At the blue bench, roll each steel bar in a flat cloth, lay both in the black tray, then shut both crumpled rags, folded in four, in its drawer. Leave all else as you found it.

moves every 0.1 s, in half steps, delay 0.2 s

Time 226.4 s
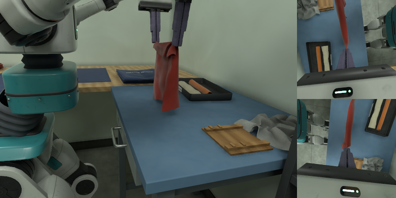C518 R520510401495598520597500525002e500469320 L506511455505598480403500476003e448464516

hold
hold
hold
hold
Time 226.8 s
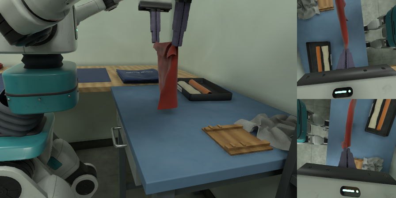C518 R520510401495598520597500525002e500469320 L506511454505598480403500476003e448464516

hold
hold
hold
hold
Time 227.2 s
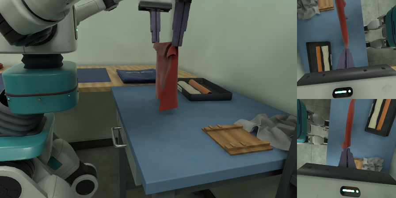C518 R520510401495598520597500525002e500469320 L506511454505598480403500476003e448464516

hold
hold
hold
hold
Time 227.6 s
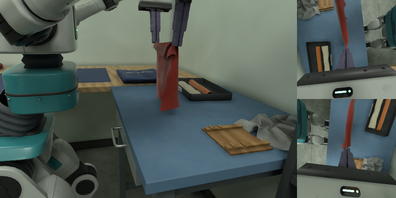C518 R520510401495598520597500525002e500469320 L506511454505598480403500476003e448464516

hold
hold
hold
hold
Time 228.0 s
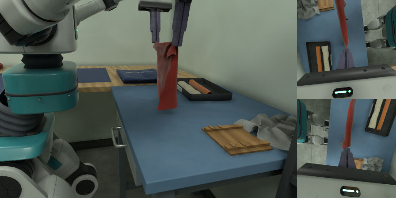C518 R520510401495598520597500525002e500469320 L506511454505598479403500476003e448464516

hold
hold
hold
hold
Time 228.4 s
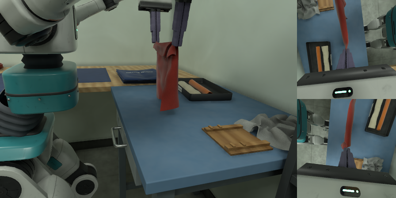C518 R520510401495598520597500525002e500469320 L506511454505598479403500476003e448464516

hold
hold
hold
hold
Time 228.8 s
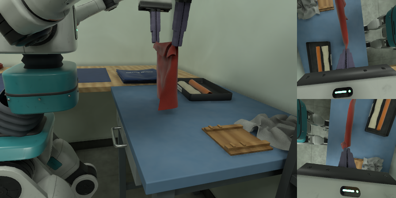C518 R520510401495598520597500525002e500469320 L506511454505598479403500476003e448464516

hold
hold
hold
hold
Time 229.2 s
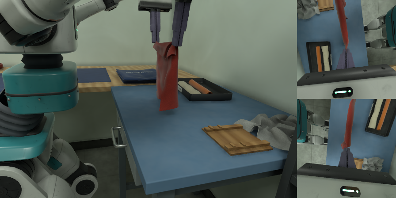C518 R520510401495598520597500525002e500469320 L506511454505598479403500476003e448464516

hold
hold
R482500495 L483498497
R463502491 L463494491
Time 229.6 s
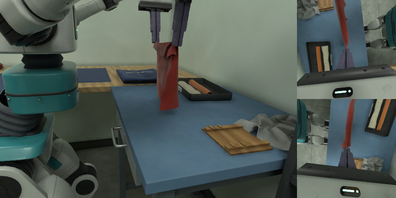C518 R520510401495598520597500525002e500469320 L506511454505598479403500476003e448464516

R446500488 L446490488
R439500488 L441490487
R439502488 L439490488e470486516
R442502489e484492480 L442490489
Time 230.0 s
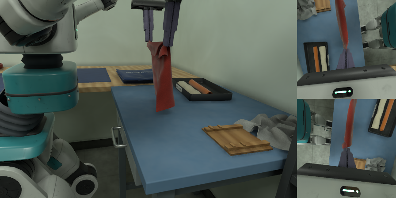C518 R509511398495598520597500525002e497469315 L496509452505598480403500475003e443463519

R453502491 L453492491
R469504497 L471496496
R484508506 L485502503
R495512513 L495508511
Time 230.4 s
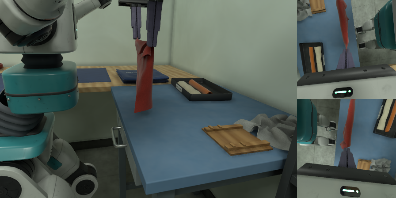C518 R499511397495598520597499525002e495468312 L486507450505598480403500475003e438460522

R499516520 L498514518
R500520524 L500520524
R498524530 L500526529
R498526533 L500528532
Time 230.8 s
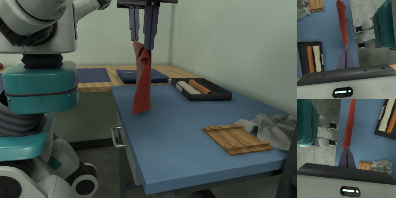C518 R499515401495598520597500525002e497468315 L485510454505598479403500475003e436463525

R499526534 L500526532
R501524533 L500524532
R502522535 L502524535
R501522538 L502524539
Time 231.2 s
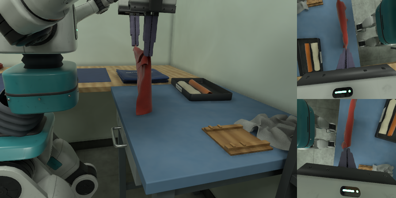C518 R498520408495598520597500525002e500469321 L485516461505598479403500476003e433467529

R502522542 L505524543
R504522545 L507524546
R505522547e512496543 L508526548
R505522547e510496544 L511524548
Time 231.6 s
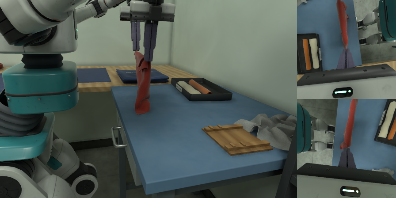C518 R499525417495598520597500525002e503469329 L486521470505598479403500476003e429472533

R506518544 L509522545
R506518537 L508520540
R504514531 L507516532e486506507
R502510525 L505512525
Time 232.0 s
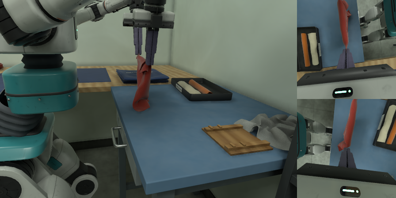C518 R500530426495598520597500525002e506469338 L488526480505598479403500476003e425477536

R502506513
L501502504
hold
hold
